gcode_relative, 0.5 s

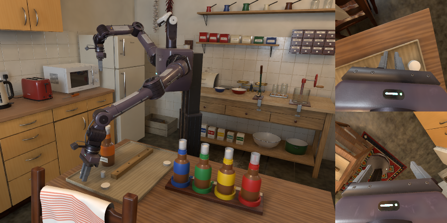R 488 -337 424, 0 0 -100, 0 -100 0, 110. L 646 509 41, 34 12 -93, 32 -95 0, 18. Base. Camera 613 1502 646, -33 -90 -29, -94 33 3

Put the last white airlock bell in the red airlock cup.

T1 G91 G1 X-0.5 Y0.1 Z0.2
T2 G91 G1 X-32.5 Y-12.5 Z34.3 A-0.5 B1.7 C-6.8 S41.0
